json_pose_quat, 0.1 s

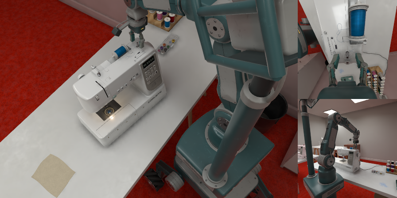R 475 61 308, -1 11 -99, 100 7 0, 40. Camera -158 476 1086, 44 -31 -85, -64 -76 -6
{"arm": {"position": [0.475, 0.061, 0.308], "rotation": [0.041, -0.680, -0.731, -0.035], "gripper": 0.040}}

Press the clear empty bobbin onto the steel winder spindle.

{"arm": {"position": [0.474, 0.061, 0.337], "gripper": 0.070}}
